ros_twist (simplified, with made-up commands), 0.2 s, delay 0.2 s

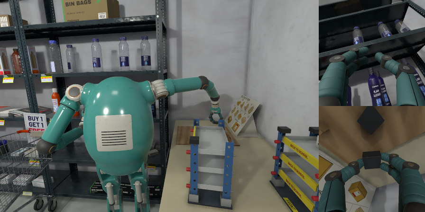R 401 -745 65, 21 -15 -97, 65 76 3, 29, tips 0 -23 145, 12 23 147, -12 24 146. L 286 248 320, 50 -25 83, -5 -96 -26, 13, tips 0 15 145, 12 -15 146, -12 -15 146. Base. Camera -1050 -191 539, 98 -4 -21, -5 -100 -3

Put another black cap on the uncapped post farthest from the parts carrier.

right_twist: {linear: {x: -0.042, y: 0.062, z: 0.105}, angular: {x: 0.00, y: 0.00, z: 0.37}}
right_gripper: {position: 0.014}
right_thumb: {thumb_x: 0.000, thumb_y: 0.000, thumb_z: 0.000}
right_index: {index_x: 0.000, index_y: 0.000, index_z: 0.000}
right_middle: {middle_x: 0.000, middle_y: 0.000, middle_z: 0.000}
left_twist: {linear: {x: 0.000, y: 0.000, z: 0.000}, angular: {x: 0.00, y: 0.00, z: 0.00}}
left_gripper: {position: 0.013}
left_thumb: {thumb_x: 0.000, thumb_y: 0.000, thumb_z: 0.000}
left_index: {index_x: 0.000, index_y: 0.000, index_z: 0.000}
left_middle: {middle_x: 0.000, middle_y: 0.000, middle_z: 0.000}
cmd_vel: {linear: {x: 0.000, y: 0.000}, angular: {z: 0.00}}
